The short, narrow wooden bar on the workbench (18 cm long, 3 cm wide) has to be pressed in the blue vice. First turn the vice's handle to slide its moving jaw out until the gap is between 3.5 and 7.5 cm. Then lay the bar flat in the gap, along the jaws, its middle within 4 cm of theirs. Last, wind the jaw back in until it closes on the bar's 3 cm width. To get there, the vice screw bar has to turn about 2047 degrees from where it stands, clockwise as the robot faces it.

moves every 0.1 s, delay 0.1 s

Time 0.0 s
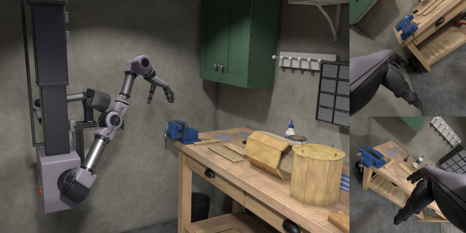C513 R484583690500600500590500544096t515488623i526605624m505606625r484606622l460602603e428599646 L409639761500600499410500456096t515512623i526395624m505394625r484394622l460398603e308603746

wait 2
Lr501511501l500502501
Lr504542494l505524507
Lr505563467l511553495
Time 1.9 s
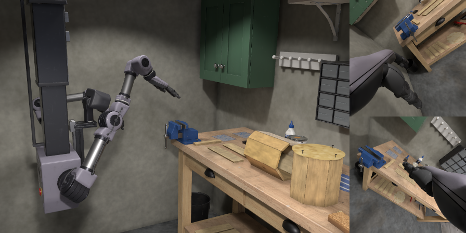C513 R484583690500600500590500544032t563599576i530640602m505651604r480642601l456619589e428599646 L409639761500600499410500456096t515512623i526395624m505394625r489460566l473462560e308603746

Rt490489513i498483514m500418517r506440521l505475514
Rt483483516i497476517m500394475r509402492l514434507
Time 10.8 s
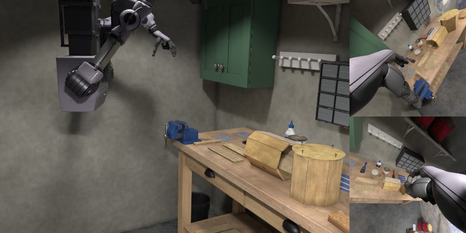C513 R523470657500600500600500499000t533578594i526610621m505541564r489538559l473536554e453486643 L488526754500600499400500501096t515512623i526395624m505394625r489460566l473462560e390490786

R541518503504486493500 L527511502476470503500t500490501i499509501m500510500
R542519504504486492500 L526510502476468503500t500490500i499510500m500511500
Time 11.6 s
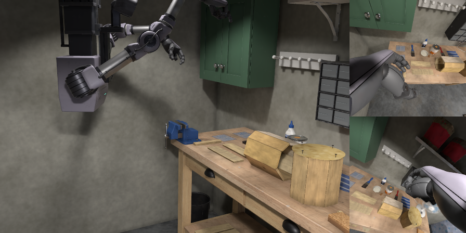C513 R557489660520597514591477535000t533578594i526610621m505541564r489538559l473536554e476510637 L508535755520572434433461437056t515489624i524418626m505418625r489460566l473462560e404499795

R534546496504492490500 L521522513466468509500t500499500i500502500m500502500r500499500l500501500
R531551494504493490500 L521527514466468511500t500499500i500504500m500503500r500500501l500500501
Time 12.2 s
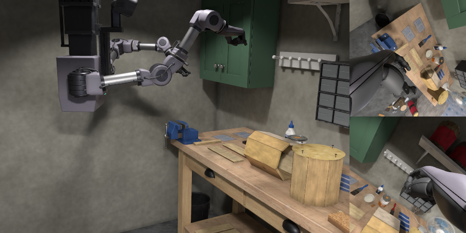C513 R577519657537590525576456547000t533578594i526610621m505541564r489538559l473536554e488546633 L523549763562523425488408462046t515484624i523423626m505423625r489460566l473463560e412521807

R509558490501497492500 L517529510460472507500
R505559490501497493500 L516527509459473506500
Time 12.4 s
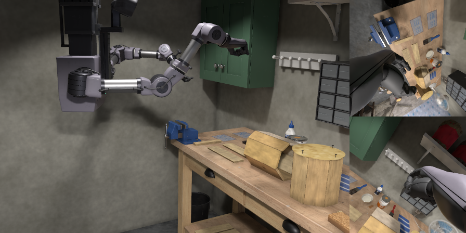C513 R580531655541587527572451548000t533578594i526610621m505541564r489538559l473536554e488558632 L528555766576508435500401488046t515484625i523423626m505423625r489460566l473463560e413531810

R501559490501498493500 L514526508458475506500
R498557491500498493500 L513524507458477505500
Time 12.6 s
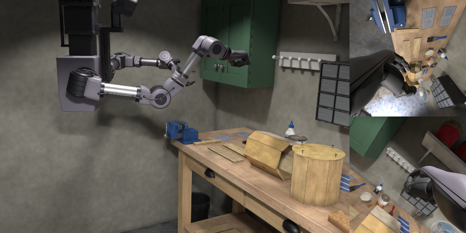C513 R582543653545584529568446550000t533578594i526610621m505541564r489538559l473536554e486570631 L532561769587494451504402518046t515484625i523423626m505423625r489460566l473463560e413544812

R495558491500498493500 L512522506456478504500e497562496
R493554491500498494500 L510520505456480503500
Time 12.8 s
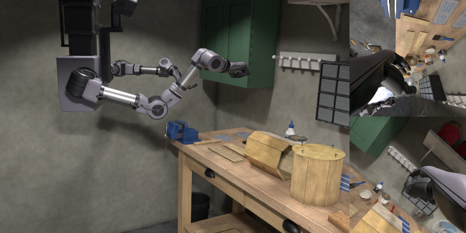C513 R581555651550582529565443550000t533578594i526610621m505541564r489538559l473536554e483582630 L535566771594485470502412548046t515484625i523423626m505423625r489460566l473463560e412556813

R491554491499499494500 L510519504455482501500
R489551492499499494500 L510519503455484501500
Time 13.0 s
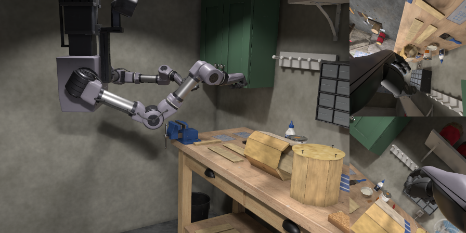C513 R580567649553579530561440551000t533578594i526610621m505541564r489538559l473536554e478593628 L537570773598481491494433574046t515484625i523423626m505423625r489460566l473463560e412569811

R487550493499499494500 L510519502455485500500
R485548492499499495500 L510519502454485500500
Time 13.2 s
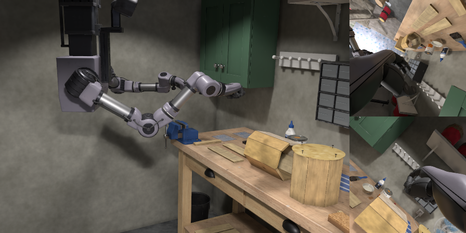C513 R578578647556577530558437552000t533578594i526610621m505541564r489538559l473536554e473601628 L539574775598482509485460590046t515484625i523423626m505423625r489460566l473463560e412584806

R484545492499499495500 L509518502455485500500
R484544493499500495500 L510519502454485500500
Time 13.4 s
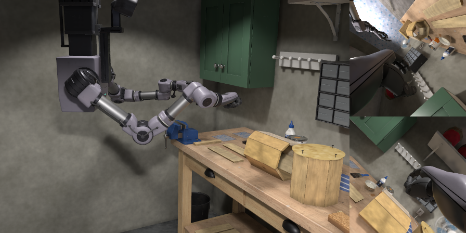C513 R575588646559575529555435553000t533578594i526610621m505541564r489538559l473536554e467609626 L541578776596488524474492596046t515484625i523423626m505423625r489460566l473463560e413597799

R483541493499500495500 L509519501455486500500
R482538494499500495500 L509520502456486499500
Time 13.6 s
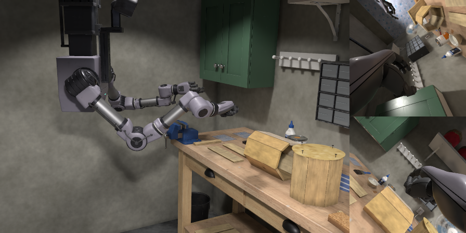C513 R571597644562573529552434554000t533578594i526610621m505541564r489538559l473536554e460616625 L543583777593499537464524590046t515484625i523423626m505423625r489460566l473463560e414608791

R482536494499500496500 L509521502456486499500
R482534493499501496500 L509522501456485499500
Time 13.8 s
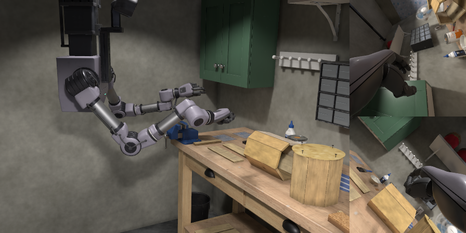C513 R568605643565571528550432554000t533578594i526610621m505541564r489538559l473536554e453621624 L545588777589513545456551574046t515484625i523423626m505423625r489460566l473463560e416617782

R483532493499501496500 L509523501456484499500
R483530494500501497500 L508524501457483498500
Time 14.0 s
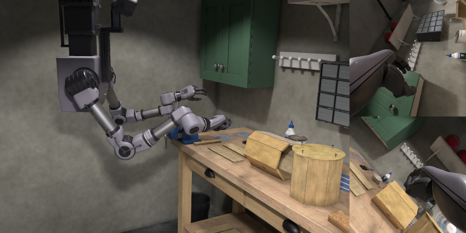C513 R564612641567569527548431554000t533578594i526610621m505541564r489538559l473536554e447625623 L547593778584527547450571549046t515484625i523423626m505423625r489460566l473463560e419624771

R483528495500501497500 L507525502459482498500
R483527494499502497500 L506527501460481499500
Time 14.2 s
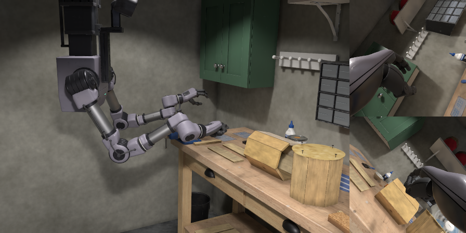C513 R560619640569567526547430554000t533578594i526610621m505541564r489538559l473536554e442629622 L548598778579542545446583518046t515484625i523423626m505423625r489460566l473463560e423628761

R484525494499502497500 L505527499462480500500
R485523495499501498500 L505528498463479500500
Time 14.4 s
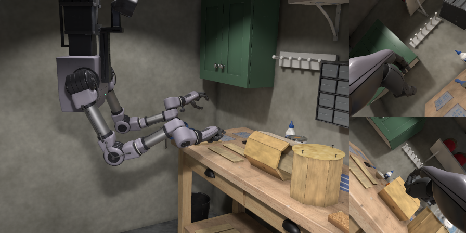C513 R557624638571566525546430554000t533578594i526610621m505541564r489538559l473536554e436631621 L550605778573554541447583485046t515484625i523423626m505423625r489460566l473463560e427631752

R485521495499501498500 L505529497465479500500
R485520495499502498500 L505530496467478500500
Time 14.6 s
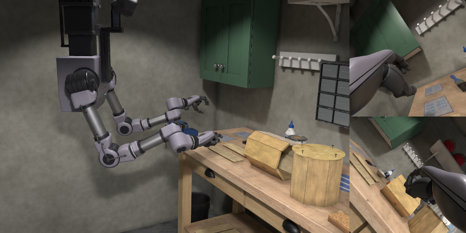C513 R554629637573565524546429554000t533578594i526610621m505541564r489538559l473536554e431633620 L550611777568565535452575455046t515484625i523423626m505423625r489460566l473463560e432631744

R485520495499502498500 L504530494468476501500
R487517495499502499500 L503529492470476501500
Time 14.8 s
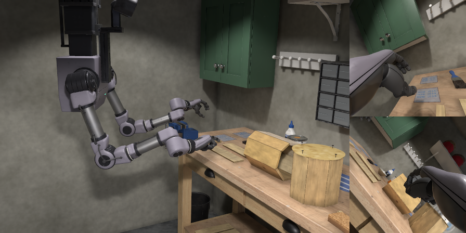C513 R550634636574564522545429554000t533578594i526610621m505541564r489538559l473536554e426635619 L551618775563573527461560430046t515484625i523423626m505423625r489460566l473463560e437631738

R487517494499502499500 L503529490472475501500
R487516495499502498500 L503529490476474502500
